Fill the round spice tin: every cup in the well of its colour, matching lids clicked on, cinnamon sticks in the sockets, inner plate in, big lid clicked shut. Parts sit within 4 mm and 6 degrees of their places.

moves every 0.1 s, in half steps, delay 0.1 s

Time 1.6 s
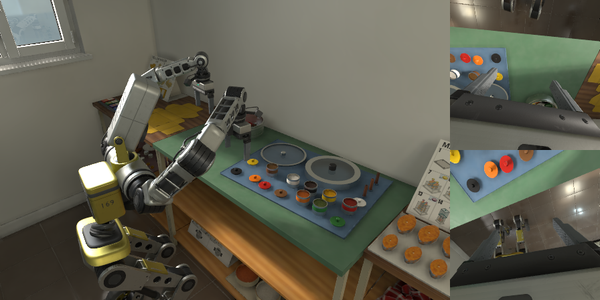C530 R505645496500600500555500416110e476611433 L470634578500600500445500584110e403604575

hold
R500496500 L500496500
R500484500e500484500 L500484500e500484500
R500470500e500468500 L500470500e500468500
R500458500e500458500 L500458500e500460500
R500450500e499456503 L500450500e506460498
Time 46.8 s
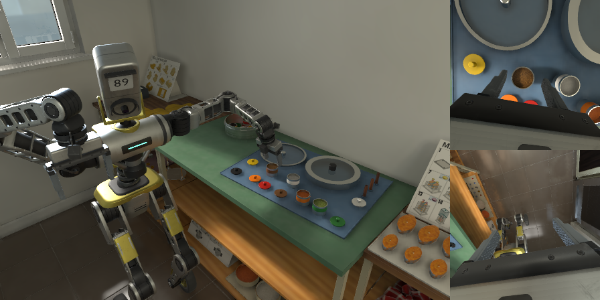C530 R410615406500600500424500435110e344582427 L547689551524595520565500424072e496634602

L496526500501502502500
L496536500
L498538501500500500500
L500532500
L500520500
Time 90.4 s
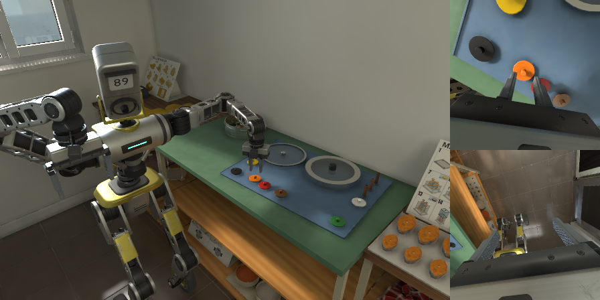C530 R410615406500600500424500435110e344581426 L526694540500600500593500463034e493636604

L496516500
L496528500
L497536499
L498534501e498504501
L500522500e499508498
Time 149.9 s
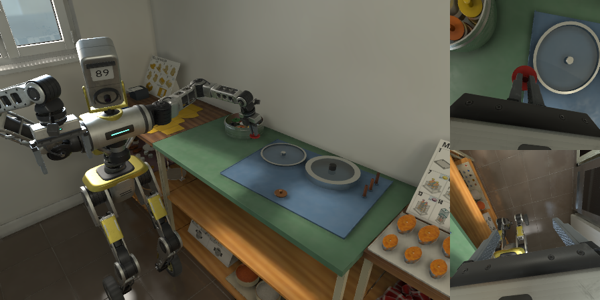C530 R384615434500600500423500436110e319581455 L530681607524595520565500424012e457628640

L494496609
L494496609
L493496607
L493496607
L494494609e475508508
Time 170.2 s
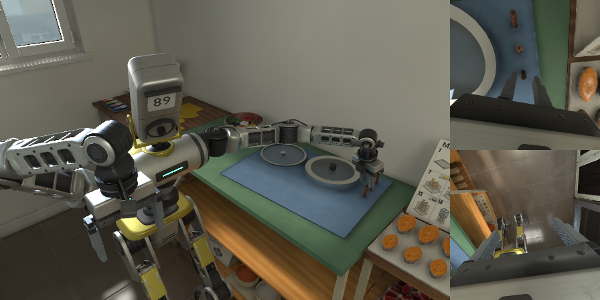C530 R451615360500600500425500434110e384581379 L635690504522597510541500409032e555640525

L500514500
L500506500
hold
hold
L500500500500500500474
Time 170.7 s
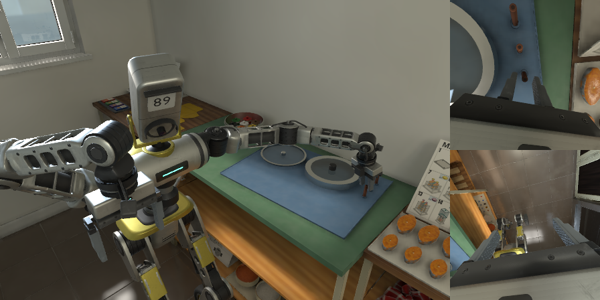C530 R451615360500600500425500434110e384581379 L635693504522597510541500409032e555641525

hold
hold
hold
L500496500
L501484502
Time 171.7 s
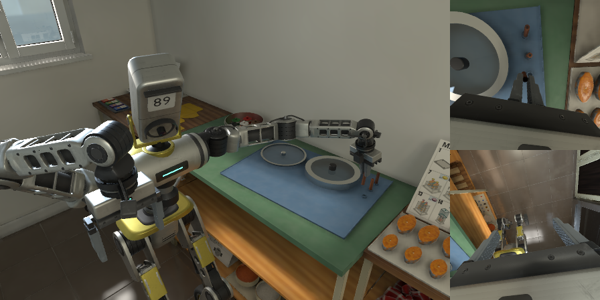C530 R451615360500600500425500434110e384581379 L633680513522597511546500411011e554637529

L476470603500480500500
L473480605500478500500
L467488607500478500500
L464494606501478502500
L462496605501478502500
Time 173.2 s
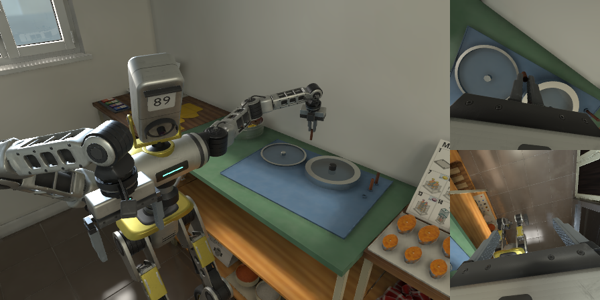C530 R451615360500600500425500434110e384581379 L598671592511597521588500453011e523630565

L426494581500478500500
L421496581500478500500
L420494577501478502500e455500517
L416494574501476502500
L415496571500476500500
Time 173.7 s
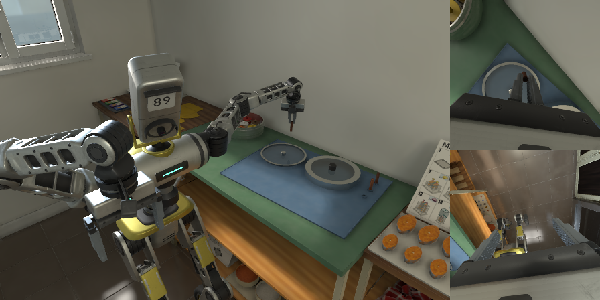C530 R451615360500600500425500434110e384581379 L576670616506597523597500475011e510629571

L411496568500478500500
L410494564500478500500
L408494560500478500500
L406496559501478502500e458502504
L403496558501478502500e462504503
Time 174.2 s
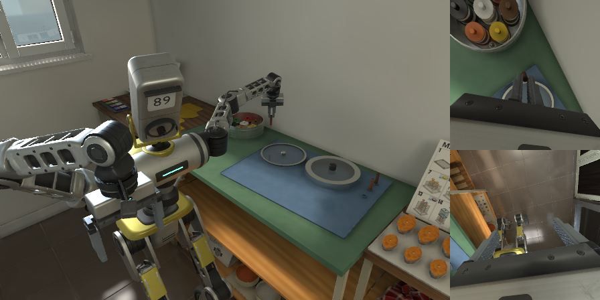C530 R451615360500600500425500434110e384581379 L554668632502597524600500494011e497627575

L403496554500478500500
L405500549500480500500
L412504544502482499500
L434512530503486501500
L458520518501492502500
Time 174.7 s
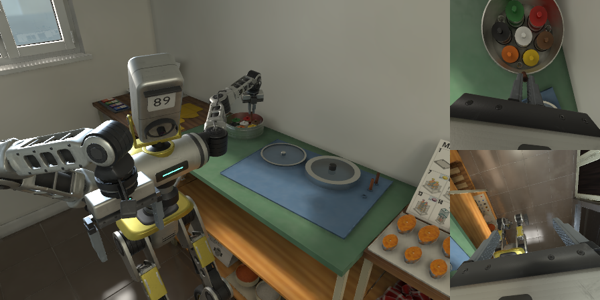C530 R451615360500600500425500434110e384581379 L528668646497597524599500513011e488628576

L482518510500496500500
L493510505
L500504500
hold
hold
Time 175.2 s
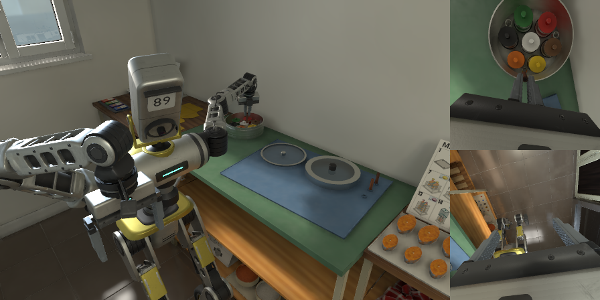C530 R451615360500600500425500434110e384581379 L522672649496597524598500518011e486629576

hold
hold
L500500500
hold
L499500503
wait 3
L504514498
L508534499
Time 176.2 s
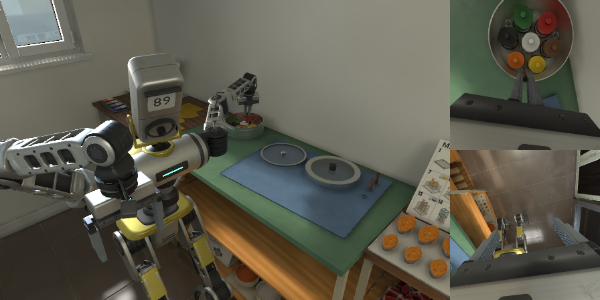C530 R451615360500600500425500434110e384581379 L522672649496597524598500518011e486629576

L508558499
L506570498
L500564500
L500548500
L500534500
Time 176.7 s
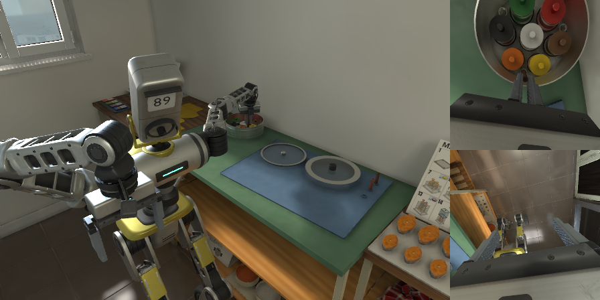C530 R451615360500600500425500434110e384581379 L523686649496597524598500518011e485637576

L500526500
L500522500
L500518500
L500510500
hold
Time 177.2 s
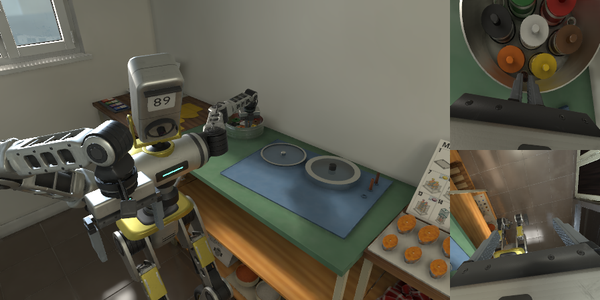C530 R451615360500600500425500434110e384581379 L524693649496597524598500518011e485640576

hold
L500500500498500501510
L500500500498500501508
L500500500500500500500
hold
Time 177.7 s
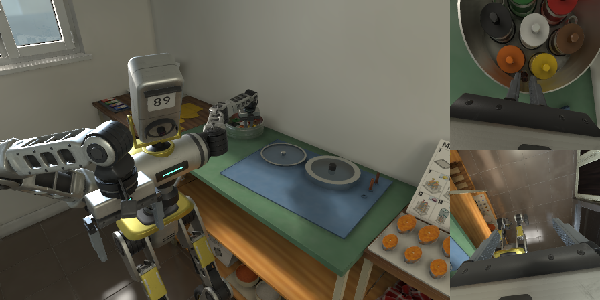C530 R451615360500600500425500434110e384581379 L524694649496597523598500518019e486640576

L500492500
L502476499
L511454495500502500500
L529432488500506500500e508472499
L555430475503512501500
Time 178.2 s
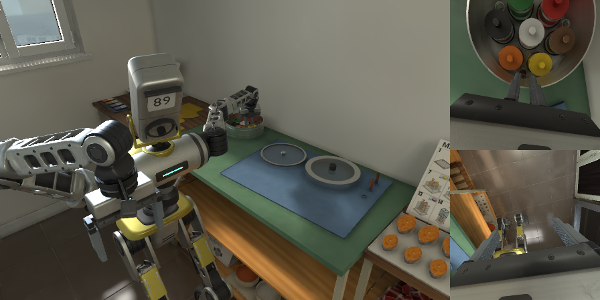C530 R451615360500600500425500434110e384581379 L525687648496597524599500517019e486638576

L576448464503518501500
L590472456503520501500
L595490451504520500500
L595498447504522498500
L594502445502522499500e537510495
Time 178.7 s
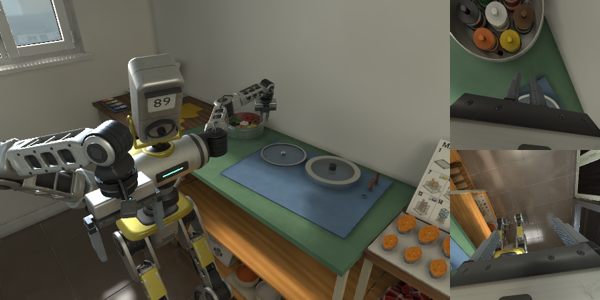C530 R451615360500600500425500434110e385581380 L547677637500596527600500500019e492632576

L593502442502522499500
L594504439504522498500
L588504437504524500500
L588502435504524500500
L587502433504522498514
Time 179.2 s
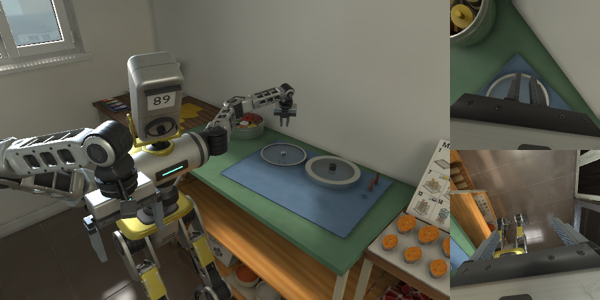C530 R451615360500600500425500434110e384580379 L572677621506595530598501478019e503633574

L585502429501522497500e548506484
L582502426502524499500e544508481
L579502425504524498500e544506481
L578502422504524498500
L575502421503522497500
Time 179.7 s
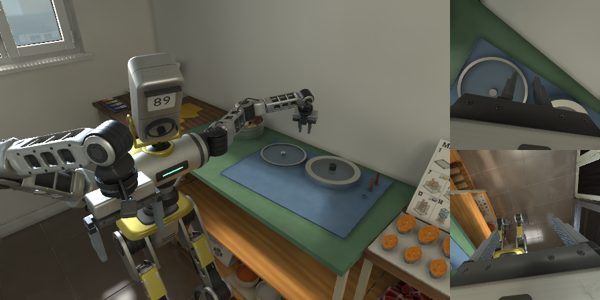C530 R451615360500600500425500434110e384581379 L595678601514594530591500458033e516634569

L572502420503522497500
L571502416504524498500
L568502413504524498500
L565502412501524497500e547506467
L562502411501522497500e545508464
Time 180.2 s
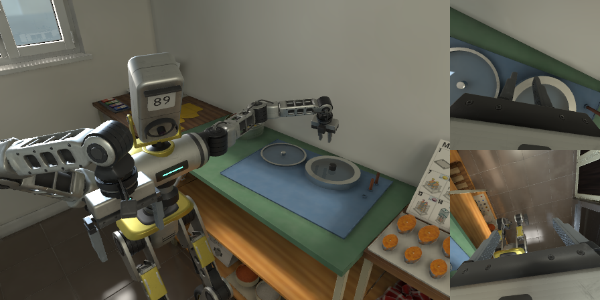C530 R451615360500600500425500434110e384581379 L612679580521593530580501441033e528633562

L561502407503522497500e546506461
L558502406503522497500
L555502405503522497500
L552502402503524497500
L549502401501524497500
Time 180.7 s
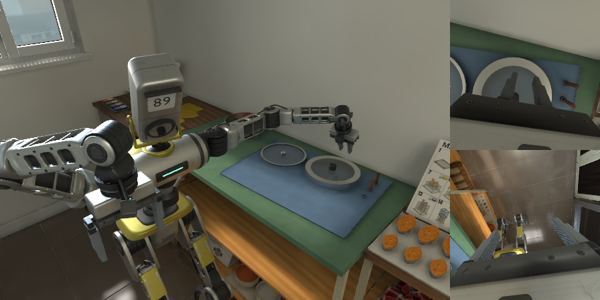C530 R451615360500600500425500434110e384581379 L630679552530592526564500424033e541634551

L547502400501522497500
L544502399503522497500
L541504400503520497500
L537508406501520497500
L528514423500516496500
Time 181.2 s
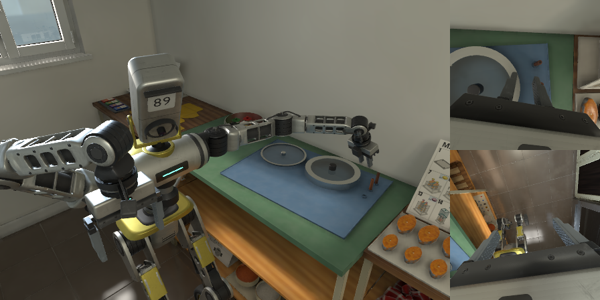C530 R451615360500600500425500434110e384581380 L642680525537591521548501412033e551635535

L519520447501512497500e514500470
L510520472
L504514490
L500510500
hold
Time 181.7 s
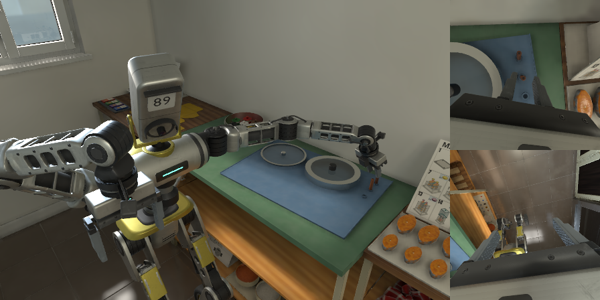C530 R451615360500600500425500434110e384581379 L645684515540590518541501409033e555636527

hold
hold
L501508502
L499520503
L498528501
L498530501
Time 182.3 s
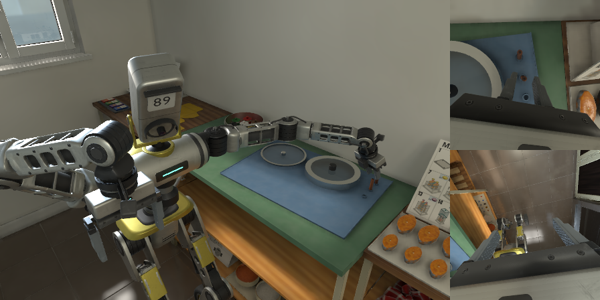C530 R451615360500600500425500434110e384581379 L645688516540590518541501409033e555637527

L500524500
L500514500
L500506500
hold
hold
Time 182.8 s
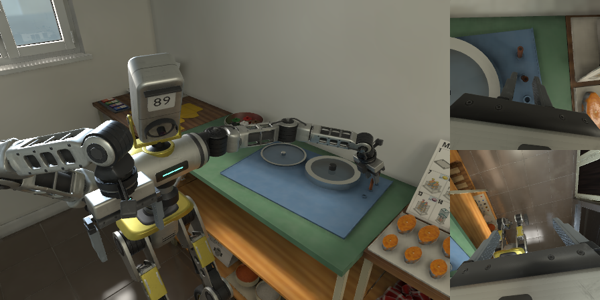C530 R451615360500600500425500434110e384581379 L645692516540590518541501409033e555638527

L500500500499502498474
hold
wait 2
L500498500
L500484500
L498466505
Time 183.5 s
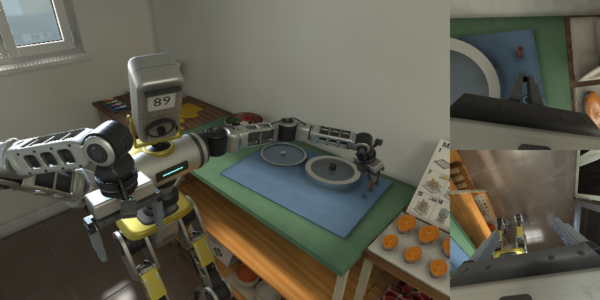C530 R451615360500600500425500434110e384581379 L645692516541590518540500409011e554638528

L489444524500498500500
L476430545500496500500
L464436569500494500500
L455452584501492502500
L452470592499492503500
